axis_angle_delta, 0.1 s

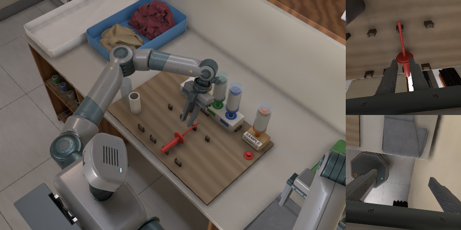R 380 -469 477, 0 0 -100, 0 -100 0, 128. L 559 152 124, -40 0 -92, 1 -100 0, 28. Base. Camera -145 -535 1461, 41 45 -80, 74 -68 0

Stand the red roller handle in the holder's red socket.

right position: 0.0 0.0 0.0
left position: -0.4 -0.2 -1.1; rotation: -0.23 0.97 0.12 0.8
base: 0.0 0.0 0.0
